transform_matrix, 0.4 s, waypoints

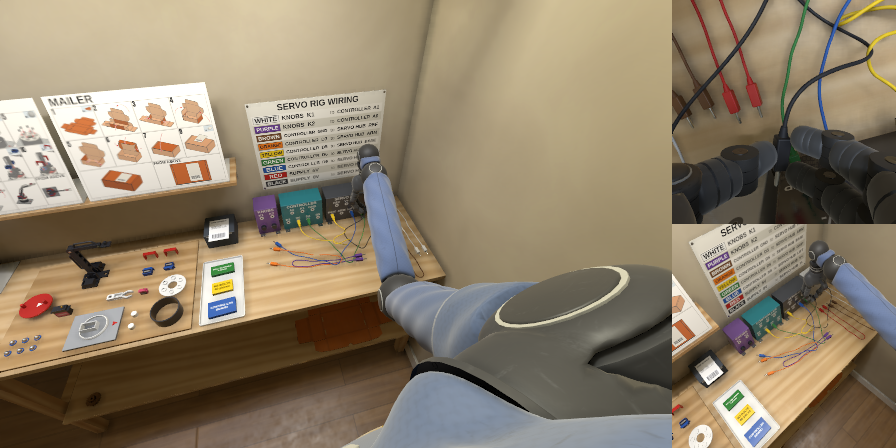R 829 -664 110, 4 -6 -100, 65 76 -2, 8, tips 0 -17 176, 15 14 178, -15 12 178. Base. Head -34 45. Camera 125 -53 944, 59 -39 -71, -55 -83 0
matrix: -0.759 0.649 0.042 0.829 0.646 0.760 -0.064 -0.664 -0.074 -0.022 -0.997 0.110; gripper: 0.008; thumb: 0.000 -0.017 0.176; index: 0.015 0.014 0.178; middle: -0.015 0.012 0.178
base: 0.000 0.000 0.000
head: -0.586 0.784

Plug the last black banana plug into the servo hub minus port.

matrix: -0.869 0.494 0.032 0.840 0.493 0.869 -0.036 -0.658 -0.045 -0.016 -0.999 0.109; gripper: 0.000; thumb: 0.000 -0.008 0.173; index: 0.015 0.009 0.176; middle: -0.015 0.006 0.175
head: -0.584 0.784
